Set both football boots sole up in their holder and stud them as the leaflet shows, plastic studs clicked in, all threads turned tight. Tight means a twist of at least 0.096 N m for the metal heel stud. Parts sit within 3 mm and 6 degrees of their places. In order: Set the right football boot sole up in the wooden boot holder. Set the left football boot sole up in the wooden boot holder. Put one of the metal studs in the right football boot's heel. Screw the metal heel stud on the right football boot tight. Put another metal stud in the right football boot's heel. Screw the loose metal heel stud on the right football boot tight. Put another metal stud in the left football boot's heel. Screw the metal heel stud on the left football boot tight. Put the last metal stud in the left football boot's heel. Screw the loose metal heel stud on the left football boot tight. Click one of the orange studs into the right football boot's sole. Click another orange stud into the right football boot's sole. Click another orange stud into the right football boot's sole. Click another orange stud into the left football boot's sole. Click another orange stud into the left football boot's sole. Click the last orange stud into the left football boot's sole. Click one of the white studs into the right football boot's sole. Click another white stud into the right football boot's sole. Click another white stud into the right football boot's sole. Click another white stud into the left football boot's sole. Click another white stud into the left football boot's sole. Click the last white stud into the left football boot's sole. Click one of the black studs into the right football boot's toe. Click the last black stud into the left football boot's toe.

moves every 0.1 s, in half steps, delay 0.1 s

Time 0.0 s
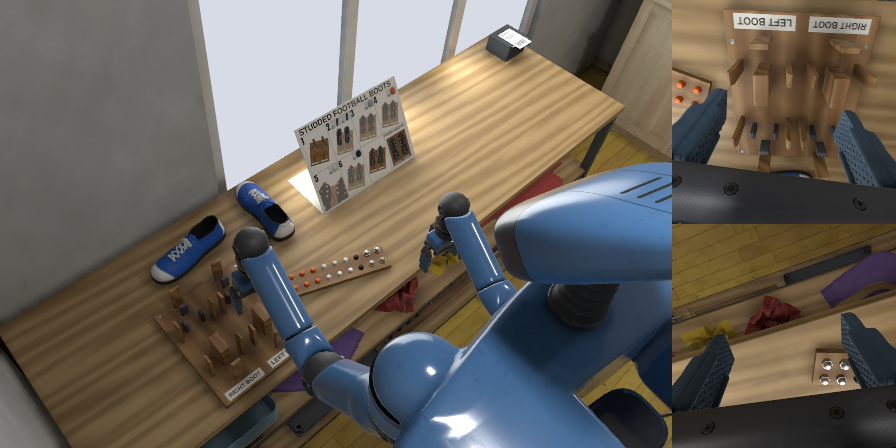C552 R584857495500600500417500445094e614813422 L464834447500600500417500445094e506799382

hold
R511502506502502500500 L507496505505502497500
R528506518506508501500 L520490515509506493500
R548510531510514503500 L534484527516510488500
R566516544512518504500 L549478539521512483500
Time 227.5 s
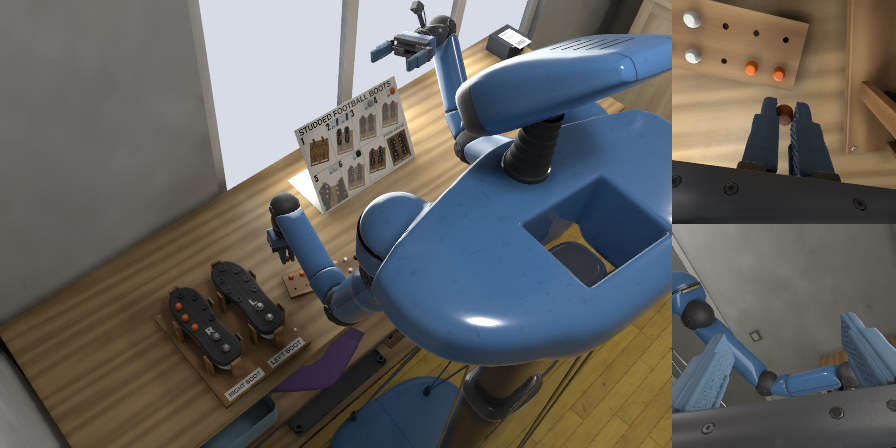C552 R541738556436487424424524560094e599786535 L476870503501600500409501459015e516816434

L415458471498474502500
L415468473498474500500
L421486474500476500500
L431504476500480502500
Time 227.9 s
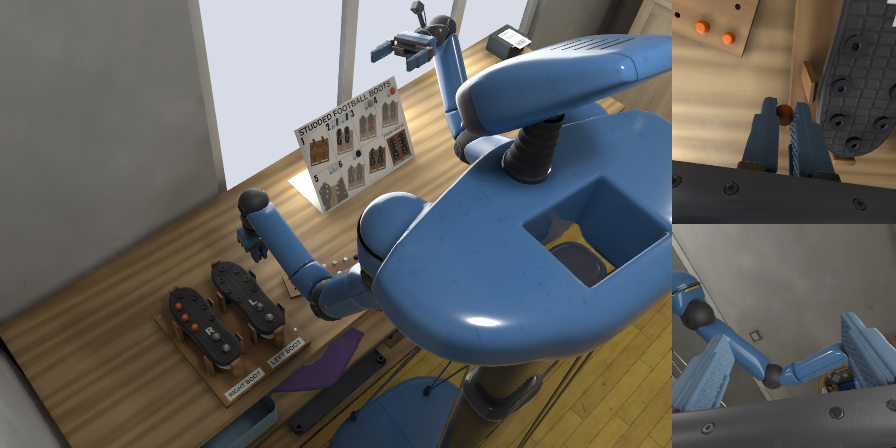C552 R541738556436487424424524560094e599786535 L458861497501600500419500441015e507813436

L446516482500484502500
L463520489500488500500
L481520493
L494518497
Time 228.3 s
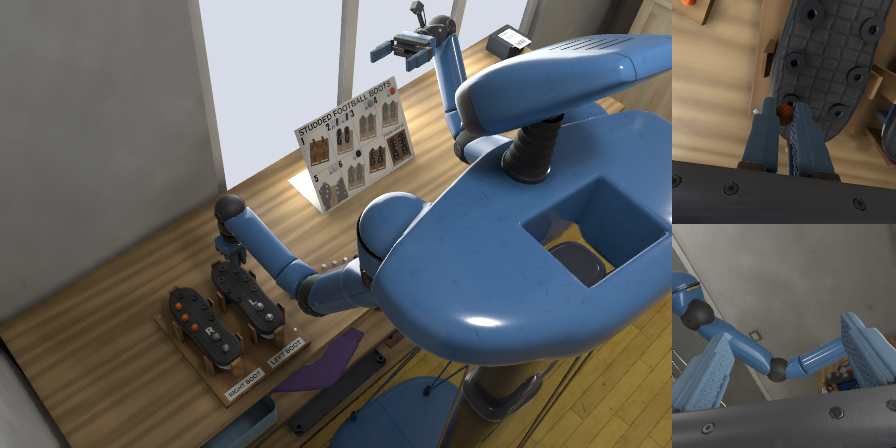C552 R541738556436487424424524560094e599786535 L445864493501600500427500431015e501810437

L500510500
hold
L500500500
hold
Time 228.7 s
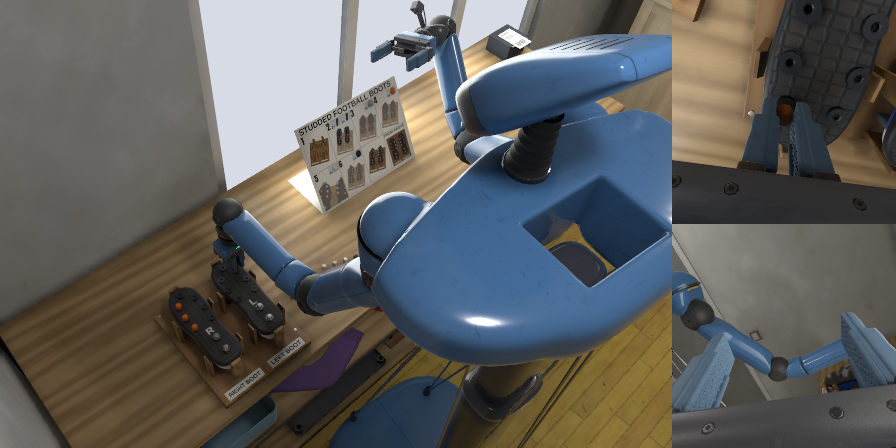C552 R541738556436487424424524560094e599786535 L444866493501600500427500431015e501810437

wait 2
L498508498
L499516496
L499518496500498502500
L498516498497498504500
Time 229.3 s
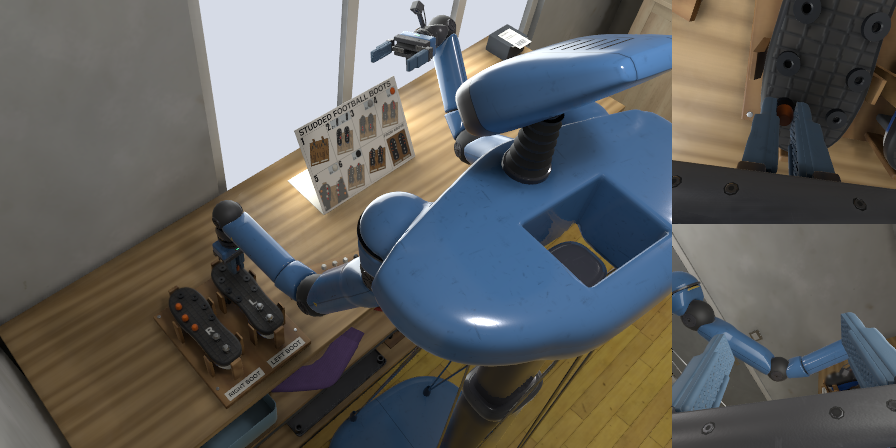C552 R541738556436487424424524560094e599786535 L444868492501600500427500431015e501810436

L498518498495500503500
L499518496495500503500
L497520495
L497516495
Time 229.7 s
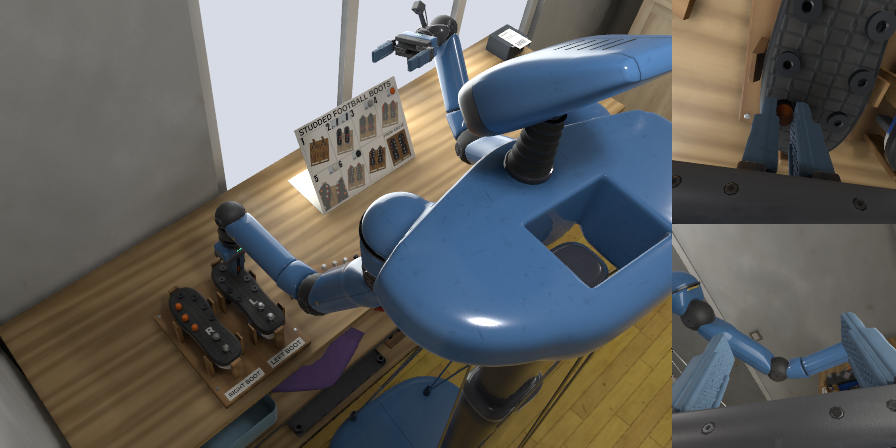C552 R542738556436487424424524560094e599786535 L444870493498600498428497431015e501810437

L497510495500500498500
L499502496503500496500
L499494496
L500490498503500496500
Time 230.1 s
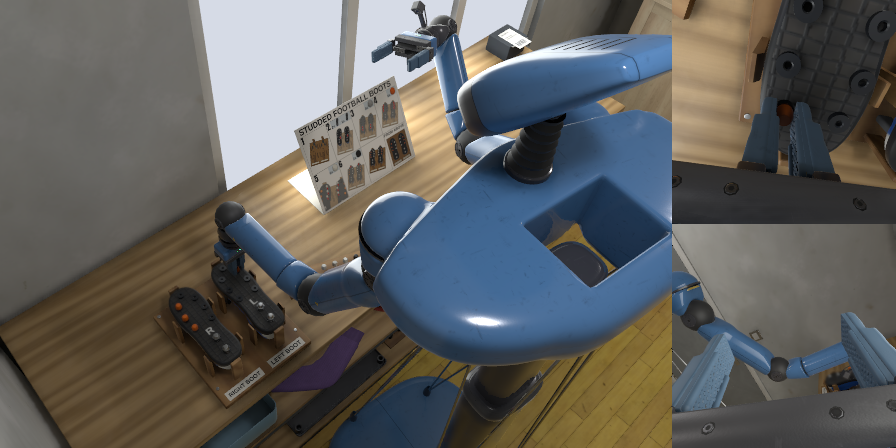C552 R541738556436487424424524560094e599786535 L444870493499600499428498431015e501810437

L502490498
hold
hold
hold
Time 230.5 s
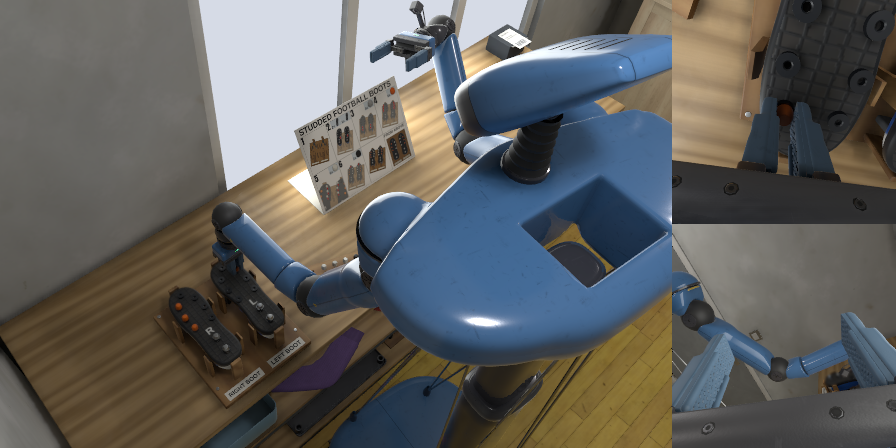C552 R540738556436487424424524560094e599786535 L444868492500600500428500431015e501811436

hold
L500504500
L498506502498500500510
L498504502
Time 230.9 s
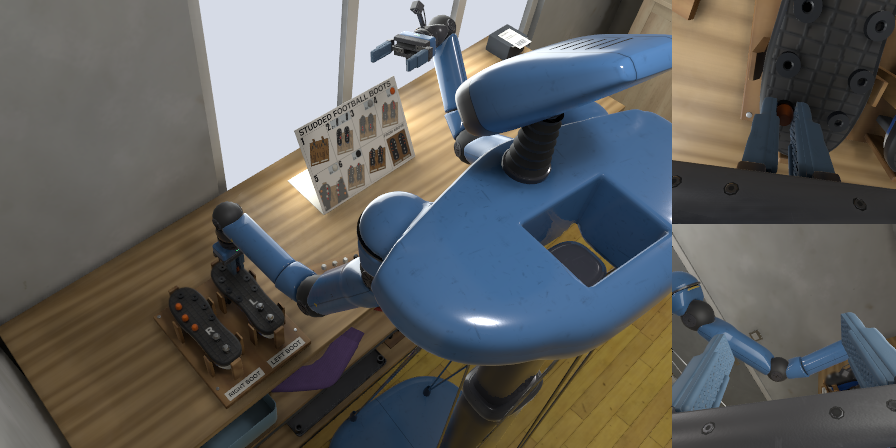C552 R541738556436487424424524560094e599786535 L444869493500600500428500431015e501810436

hold
hold
hold
hold
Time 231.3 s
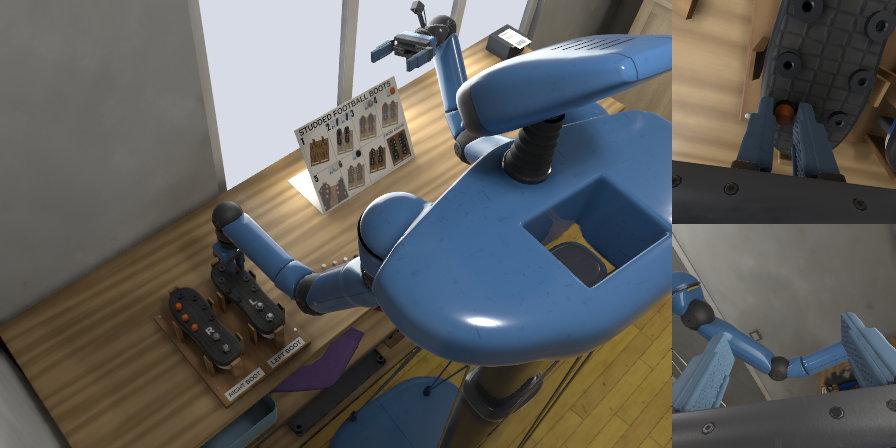C552 R541738556436487424424524560094e599786535 L443869493500600499428500431025e500810437

L500498498
L502492498
L502484498
L504474501500502500500
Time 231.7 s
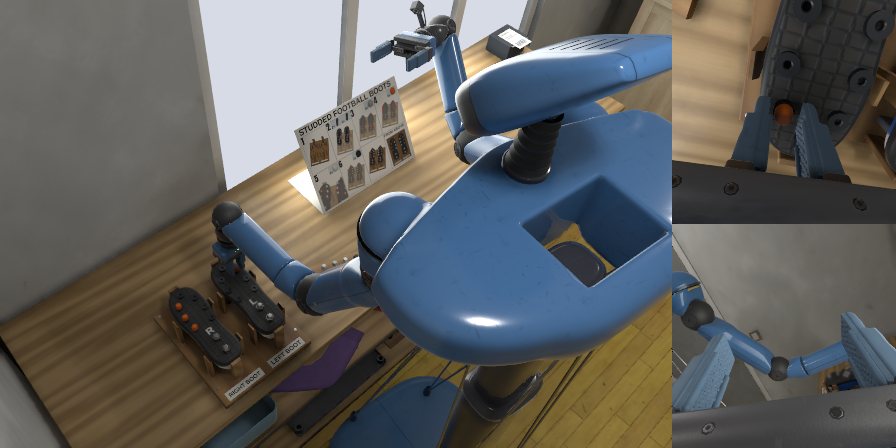C552 R541738556436487424424524560094e599786535 L443869493500600499428500431025e500810437

L510466503500504500500
L527466508500510500500
L545472513500516500500
L564488519500522500500
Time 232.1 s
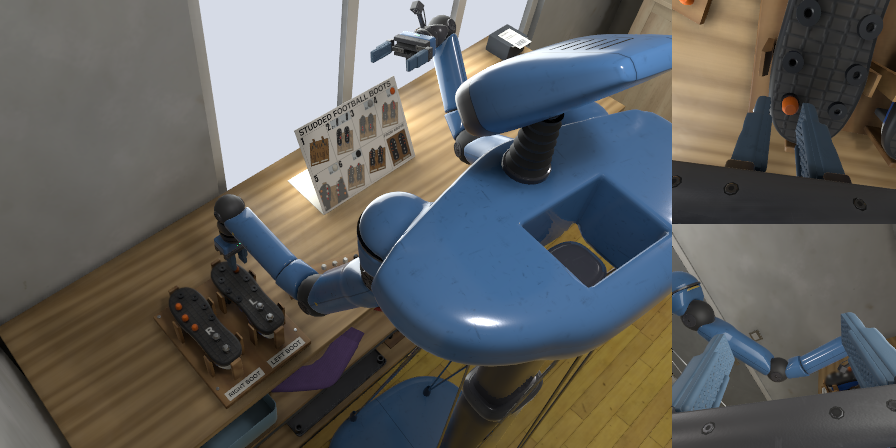C552 R541738556436487424424524560094e599786535 L446862494500600500425500434025e502811437

L577506523500526500500
L585524525500528500500
L587538525500530500500
L583552524500530498500
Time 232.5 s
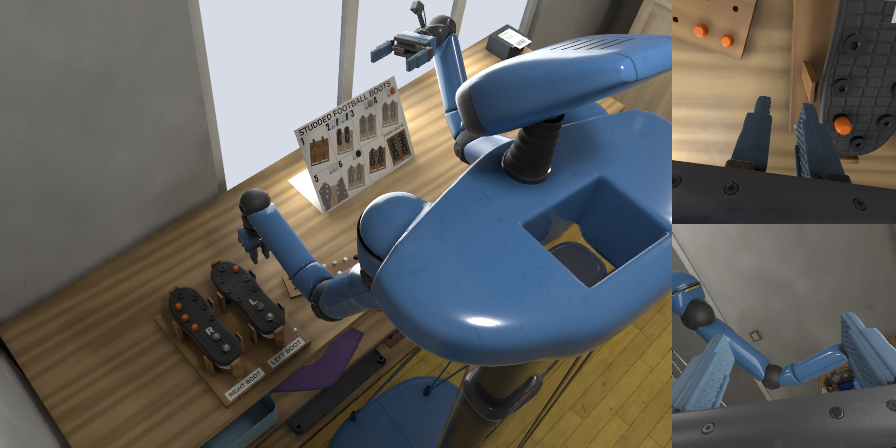C552 R541738556436487424424524560094e599786535 L463863498500600500414499449025e510814435

L579562524500528498500
L574566521500526500500
L566566520502522500500
L552558516502518498500
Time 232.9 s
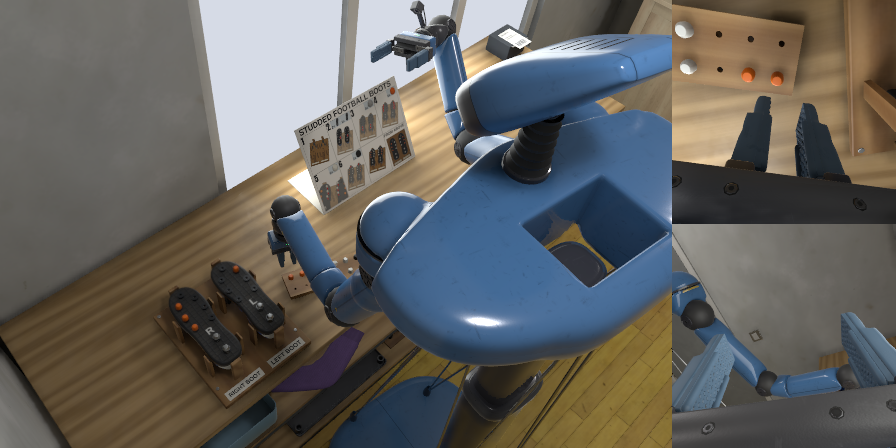C552 R541738556436487424424524560094e599786535 L481876504500600499405499469025e518817433

L537548509500514498500
L521536505
L510524503502502500500
L504512501
